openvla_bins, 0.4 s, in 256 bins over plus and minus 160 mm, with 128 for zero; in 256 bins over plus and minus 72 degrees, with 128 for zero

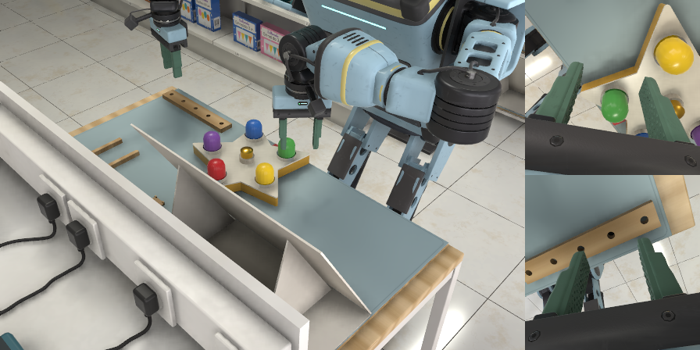R -225 -268 1441, 1 79 62, -52 -52 67, 47. L 75 -67 1176, 0 78 62, -100 2 -3, 54. Base. Camera 809, -1 -78 -62

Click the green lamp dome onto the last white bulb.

128 128 128 128 128 128 109 150 168 74 128 128 128 161 128 128 128
